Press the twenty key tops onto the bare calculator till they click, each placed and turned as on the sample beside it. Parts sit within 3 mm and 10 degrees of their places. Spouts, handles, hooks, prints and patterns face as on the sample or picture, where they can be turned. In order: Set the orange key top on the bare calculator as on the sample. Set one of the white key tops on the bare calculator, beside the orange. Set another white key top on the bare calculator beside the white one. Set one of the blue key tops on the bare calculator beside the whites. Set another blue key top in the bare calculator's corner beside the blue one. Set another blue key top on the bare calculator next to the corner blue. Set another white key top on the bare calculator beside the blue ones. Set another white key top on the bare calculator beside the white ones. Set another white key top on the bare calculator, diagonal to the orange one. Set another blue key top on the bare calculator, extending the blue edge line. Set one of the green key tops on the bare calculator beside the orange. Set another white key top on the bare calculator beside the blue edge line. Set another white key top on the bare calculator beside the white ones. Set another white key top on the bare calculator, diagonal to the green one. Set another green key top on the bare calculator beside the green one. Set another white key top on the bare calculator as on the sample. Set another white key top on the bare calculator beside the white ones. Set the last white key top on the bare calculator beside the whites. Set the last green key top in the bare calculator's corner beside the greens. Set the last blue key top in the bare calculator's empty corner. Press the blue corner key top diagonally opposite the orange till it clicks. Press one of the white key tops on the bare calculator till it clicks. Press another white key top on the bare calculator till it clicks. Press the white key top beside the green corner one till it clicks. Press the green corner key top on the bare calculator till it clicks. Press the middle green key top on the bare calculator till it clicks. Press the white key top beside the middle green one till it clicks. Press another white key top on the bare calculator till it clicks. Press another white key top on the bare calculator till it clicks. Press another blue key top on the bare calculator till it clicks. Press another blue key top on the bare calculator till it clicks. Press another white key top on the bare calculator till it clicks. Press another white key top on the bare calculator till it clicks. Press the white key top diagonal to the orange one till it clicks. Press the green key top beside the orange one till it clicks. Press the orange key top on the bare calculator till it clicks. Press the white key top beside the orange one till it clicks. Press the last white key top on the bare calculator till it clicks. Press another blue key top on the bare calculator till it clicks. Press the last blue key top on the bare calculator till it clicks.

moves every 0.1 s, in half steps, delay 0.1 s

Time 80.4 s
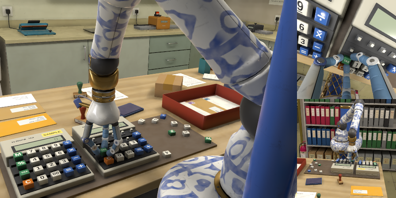C521 R476607425500600500587500549022t500483646i517510646m482510646e500488372

R500498500t500496499i503501499m498501499
Rt500498500i502501500
Rt500498501i501501501m499501501
Rt500498501
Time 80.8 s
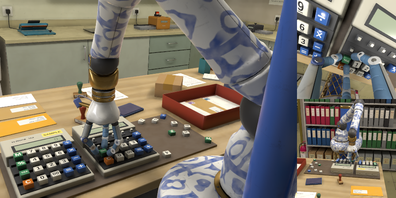C521 R476607425500600500587500549028t500479645i519511645m481511645e500488372

R501494501i501501501
R503482503500498500500t500498500e506494492
R507470510500496500500t500499500m499500500
R516466531500492500500
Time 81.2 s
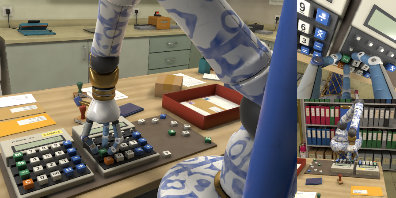C521 R476605426500600500587500550031t500477646i520512646m480512646e501488371

R529470559500486500500
R542484584500480500500
R550496601500476500500
R556500610500474500500
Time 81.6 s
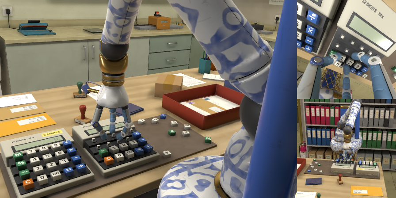C521 R482599438500600500581500559031t500476646i521512646m479512646e504486378

R557500611500472500500
R557500611503472500500
R559500613503472500500e513528579
R557500611501472501500e514532581
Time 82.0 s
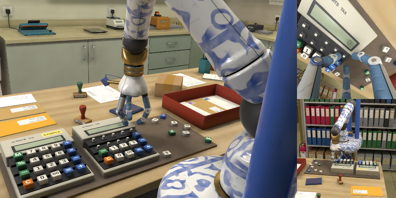C521 R495599462500600500567500574031t500476646i521512646m479512646e506490397

R556500610501474501500
R556502607503474500500
R549510597503476500500
R537530573501482501500
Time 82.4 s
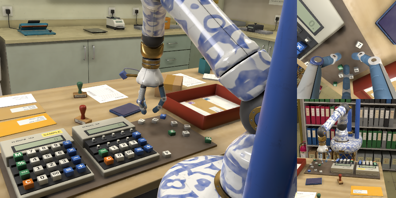C521 R508600486500600499550500587031t500476646i521512646m479512646e511498415

R526548550501488501500
R512548524503494500500
R503536506
R500518500
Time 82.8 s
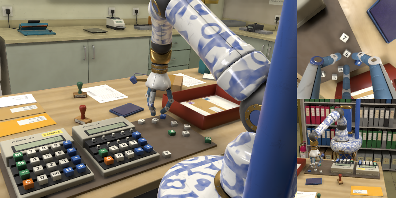C521 R515608498500600499541500591031t500476646i521512646m479512646e514507426

R500506500
hold
hold
hold
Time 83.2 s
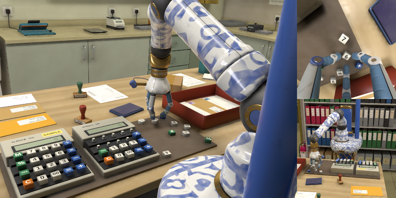C521 R514611498500600500541500591031t500476646i521512646m479512646e514508427

R500500500
R501508501500496500500
R501518501
R501520501500498500500
R500518500500498500500t500502500i498499500m502499500
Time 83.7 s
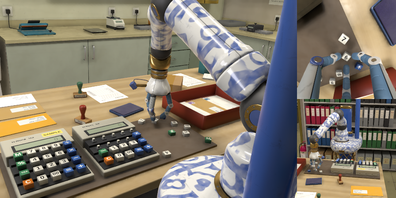C521 R515613498500600500539500592031t500476646i521512646m479512646e514509428

R499514499t500505500i496498500m504498500
R500508500
Rt500505500i496498500m504498500
R500500500i496498500m504498500
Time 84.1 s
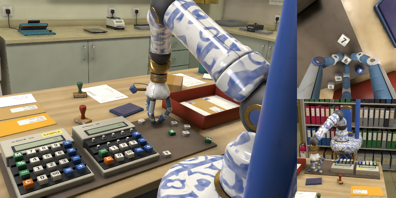C521 R515616498500600500539500592025t500480646i518510646m482510646e514511429

Rt500501500i499499500m501499500
Rt500503498i495497497m505497497
R499498499t500507497i491495495m509495495
R495482489500504500500t500508496i489494494m511495494
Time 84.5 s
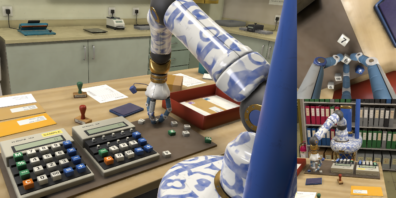C521 R515616498500600500539500592021t500482646i516509646m483509646e514511429

R489462474500508500500i490495495m510495495
R480446450500512500500t500506497
R469438424500518500500e480440427
R461448402499526499500e476440412
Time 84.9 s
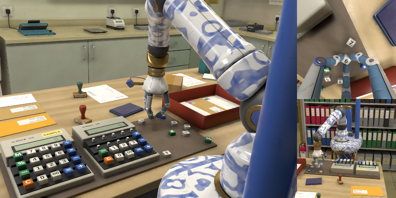C521 R511607490500600501545499589019t500484646i516509646m484509645e513503422

R454464389497530500500e478446408
R453482382497532500500
R454496383499532499500
R456500390499530499500
